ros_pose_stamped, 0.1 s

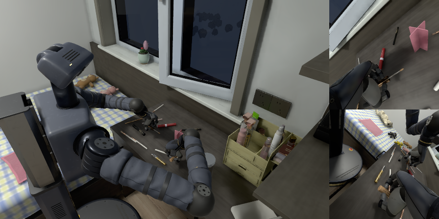R 423 -146 49, 7 -6 -100, -23 97 -7, 3, tips 18 33 106, 18 58 108, 7 45 63, -10 42 56, -22 41 51. L 449 113 51, -12 0 -99, -97 -23 11, 4, tips 17 -33 106, 18 -59 107, 6 -45 63, -10 -42 56, -22 -42 51. Base. Camera -37 -742 880, 46 68 -57, 83 -56 0
right_pose: {position: {x: 0.4226, y: -0.1464, z: 0.0487}, orientation: {x: -0.117, y: 0.992, z: -0.034, w: 0.032}}
right_gripper: {position: 0.0034}
right_thumb: {thumb_x: 0.0178, thumb_y: 0.0332, thumb_z: 0.1063}
right_index: {index_x: 0.0183, index_y: 0.0583, index_z: 0.1079}
right_middle: {middle_x: 0.0065, middle_y: 0.0450, middle_z: 0.0628}
right_ring: {ring_x: -0.0101, ring_y: 0.0423, ring_z: 0.0561}
right_little: {little_x: -0.0216, little_y: 0.0413, little_z: 0.0512}
left_pose: {position: {x: 0.4491, y: 0.1135, z: 0.0509}, orientation: {x: 0.784, y: -0.618, z: -0.047, w: 0.035}}
left_gripper: {position: 0.0036}
left_thumb: {thumb_x: 0.0174, thumb_y: -0.0332, thumb_z: 0.1060}
left_index: {index_x: 0.0183, index_y: -0.0589, index_z: 0.1073}
left_middle: {middle_x: 0.0064, middle_y: -0.0449, middle_z: 0.0626}
left_ring: {ring_x: -0.0099, ring_y: -0.0421, ring_z: 0.0563}
left_little: {little_x: -0.0218, little_y: -0.0415, little_z: 0.0512}
base: {forward: 0.0000, left: 0.0000, turn_left: 0.000}

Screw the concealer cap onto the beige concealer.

right_pose: {position: {x: 0.4338, y: -0.1175, z: 0.0718}, orientation: {x: -0.239, y: 0.964, z: -0.080, w: 0.087}}
right_gripper: {position: 0.0000}
right_thumb: {thumb_x: 0.0181, thumb_y: 0.0389, thumb_z: 0.1037}
right_index: {index_x: 0.0193, index_y: 0.0519, index_z: 0.1045}
right_middle: {middle_x: 0.0065, middle_y: 0.0450, middle_z: 0.0627}
right_ring: {ring_x: -0.0104, ring_y: 0.0421, ring_z: 0.0563}
right_little: {little_x: -0.0209, little_y: 0.0404, little_z: 0.0518}
left_pose: {position: {x: 0.4324, y: 0.1143, z: 0.0809}, orientation: {x: 0.803, y: -0.576, z: -0.120, w: 0.092}}
left_gripper: {position: 0.0000}
left_thumb: {thumb_x: 0.0177, thumb_y: -0.0386, thumb_z: 0.1035}
left_index: {index_x: 0.0192, index_y: -0.0527, index_z: 0.1043}
left_middle: {middle_x: 0.0064, middle_y: -0.0450, middle_z: 0.0626}
left_ring: {ring_x: -0.0102, ring_y: -0.0416, ring_z: 0.0565}
left_little: {little_x: -0.0214, little_y: -0.0415, little_z: 0.0511}
